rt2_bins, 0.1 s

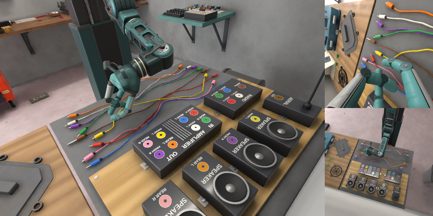R 322 -217 77, -12 -63 -77, 17 75 -64, 27, tips 0 29 106, 16 9 152, -16 9 152. Base. Camera 791 -368 436, -63 48 -61, 65 76 -8

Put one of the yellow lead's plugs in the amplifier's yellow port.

0 127 127 125 128 129 130 209 128 128 128 128 128 128 128 128 128 128 128 128
